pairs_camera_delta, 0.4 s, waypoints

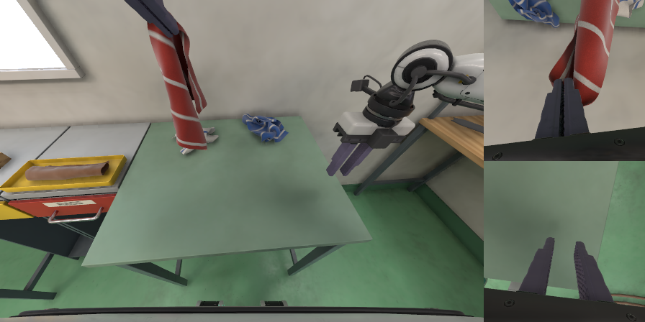R 265 25 443, -5 67 74, 100 0 7, 29. L -137 -253 300, 20 -12 97, -94 24 23, 2. Base. Head 0 48. Camera 1313, 0 -67 -74

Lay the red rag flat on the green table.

R: position x=-30 y=-33 z=+2 rotation rx=+1.3 ry=-26.4 rz=-3.1 grip=+3 | L: position x=+0 y=+0 z=+0 rotation rx=+0.0 ry=+0.0 rz=+0.1 grip=-2 | base forward=+0 left=+0 turn_left=+0.0
